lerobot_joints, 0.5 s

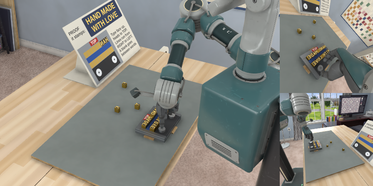R joints 103 11 -115 131 -101 101 -9, 349 -18 85, 0 2 -100, 61 -79 -1, 31, tips 15 24 125, 24 70 126, 6 70 126, -10 40 66, -21 39 59. Torso joints 750. Camera -283 707 885, 59 -57 -58, -70 -72 0
{"j1.pos": 103.1, "j2.pos": 10.8, "j3.pos": -114.5, "j4.pos": 130.9, "j5.pos": -100.7, "j6.pos": 100.8, "j7.pos": -8.6, "grip.pos": 32, "thumb_x.pos": 14.6, "thumb_y.pos": 24.1, "thumb_z.pos": 124.8, "index_x.pos": 24.1, "index_y.pos": 69.5, "index_z.pos": 125.6, "middle_x.pos": 6.3, "middle_y.pos": 69.8, "middle_z.pos": 125.5, "ring_x.pos": -10.1, "ring_y.pos": 40.2, "ring_z.pos": 65.7, "little_x.pos": -21.4, "little_y.pos": 38.7, "little_z.pos": 59.1, "t1.pos": 750.1}

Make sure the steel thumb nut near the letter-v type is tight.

{"j1.pos": 115.8, "j2.pos": 13.3, "j3.pos": -110.1, "j4.pos": 135.2, "j5.pos": -88.5, "j6.pos": 99.4, "j7.pos": -11.4, "grip.pos": 92, "thumb_x.pos": 15.0, "thumb_y.pos": -7.4, "thumb_z.pos": 124.0, "index_x.pos": 24.1, "index_y.pos": 101.0, "index_z.pos": 125.3, "middle_x.pos": 6.3, "middle_y.pos": 101.5, "middle_z.pos": 125.2, "ring_x.pos": -10.2, "ring_y.pos": 40.1, "ring_z.pos": 65.7, "little_x.pos": -21.1, "little_y.pos": 38.7, "little_z.pos": 59.1, "t1.pos": 750.2}
